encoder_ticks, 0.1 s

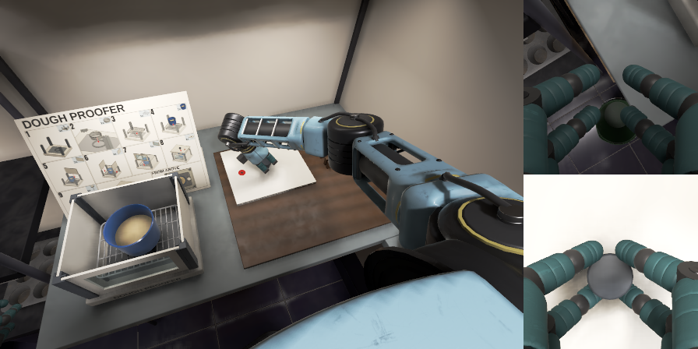R joints 65 30 -87 59 -130 85 32, 567 -333 45, 3 -49 -87, -100 -7 0, 8, tips 18 -13 129, 19 11 129, -19 12 129, -19 -13 129. L joints 5 79 -28 103 -90 45 -126, 462 363 90, 36 -33 -87, -71 -70 -3, 16, tips 19 16 131, 19 -16 131, -19 -16 131, -19 16 131. Torso joints 865. Base. Head -32 52. Camera 119 -38 658, 53 -33 -79, -52 -85 0
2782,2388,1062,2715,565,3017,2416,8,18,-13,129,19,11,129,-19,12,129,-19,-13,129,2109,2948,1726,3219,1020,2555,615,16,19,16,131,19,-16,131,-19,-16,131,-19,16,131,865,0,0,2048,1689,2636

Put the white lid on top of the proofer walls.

2783,2390,1063,2720,565,3019,2418,0,18,4,121,19,-15,113,-19,-15,113,-19,15,113,2107,2950,1727,3220,1021,2553,615,16,19,16,131,19,-16,131,-19,-16,131,-19,17,131,865,0,0,2048,1690,2635
